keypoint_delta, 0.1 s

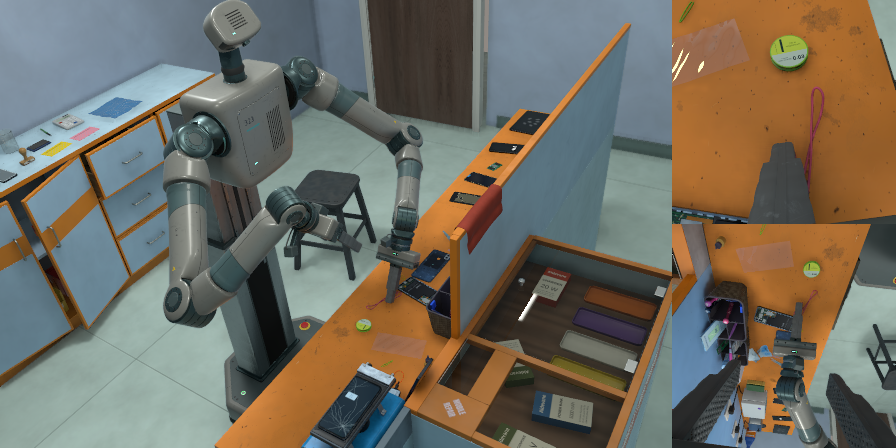R -103 938 1231, 37 79 49, -80 0 60, 90. L 8 1348 1444, -27 88 -40, -84 -1 54, 0. Camera 2140, -7 58 81, 99 12 0

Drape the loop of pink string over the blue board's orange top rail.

R500500500 L500461499498500502505500497
